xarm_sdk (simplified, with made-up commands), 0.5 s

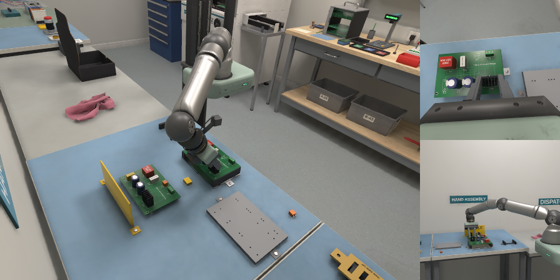R 521 -407 927, 1 58 -81, 100 -1 1, 33. Base. Camera 989 -850 1485, -60 54 -59, 62 78 7
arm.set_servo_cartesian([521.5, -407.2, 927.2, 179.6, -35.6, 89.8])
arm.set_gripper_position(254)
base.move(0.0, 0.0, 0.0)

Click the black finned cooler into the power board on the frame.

arm.set_servo_cartesian([521.5, -407.3, 927.2, 179.7, -35.5, 89.7])
arm.set_gripper_position(370)
base.move(0.1, 0.0, 0.0)
